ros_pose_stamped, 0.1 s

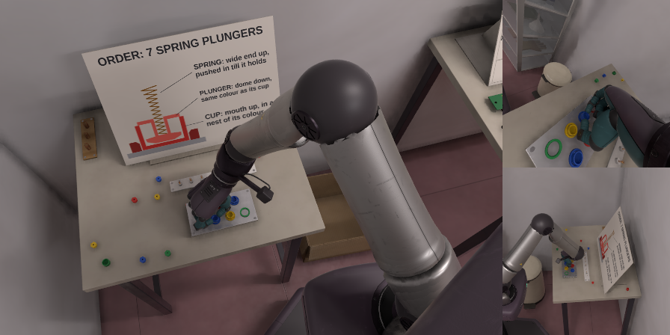R 331 346 11, 0 0 -100, -55 84 0, 6, tips 18 31 106, 18 59 108, 7 44 71, -10 40 63, -22 39 57. Base. Camera -7 271 898, 47 -3 -88, -10 -100 -2
pose: {position: {x: 0.3312, y: 0.3461, z: 0.0113}, orientation: {x: 0.286, y: -0.958, z: 0.000, w: 0.001}}
gripper: {position: 0.0056}
thumb: {thumb_x: 0.0175, thumb_y: 0.0306, thumb_z: 0.1059}
index: {index_x: 0.0184, index_y: 0.0586, index_z: 0.1081}
middle: {middle_x: 0.0067, middle_y: 0.0437, middle_z: 0.0708}
ring: {ring_x: -0.0100, ring_y: 0.0404, ring_z: 0.0627}
little: {little_x: -0.0215, little_y: 0.0392, little_z: 0.0567}
base: {forward: 0.0000, left: 0.0000, turn_left: 0.000}

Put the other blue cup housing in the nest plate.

pose: {position: {x: 0.3306, y: 0.3462, z: 0.0091}, orientation: {x: 0.299, y: -0.954, z: 0.000, w: 0.002}}
gripper: {position: 0.0045}
thumb: {thumb_x: 0.0176, thumb_y: 0.0306, thumb_z: 0.1058}
index: {index_x: 0.0186, index_y: 0.0573, index_z: 0.1075}
middle: {middle_x: 0.0066, middle_y: 0.0437, middle_z: 0.0706}
ring: {ring_x: -0.0101, ring_y: 0.0405, ring_z: 0.0631}
little: {little_x: -0.0210, little_y: 0.0392, little_z: 0.0570}
base: {forward: -0.0002, left: -0.0002, turn_left: 0.000}
